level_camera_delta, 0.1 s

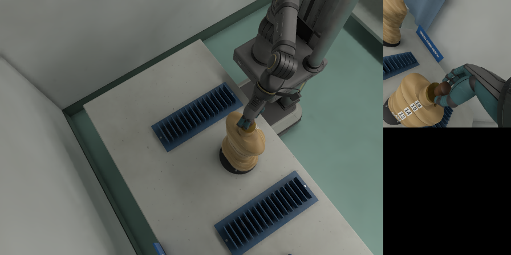R 131 897 363, 0 100 1, -72 1 -69, 34, tips 14 14 105, 20 61 106, 3 61 106. Base. Camera 1302, -6 93 36, 100 6 0

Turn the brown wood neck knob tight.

R499499500499438499499t500501500i500500500m500500500 B500500500
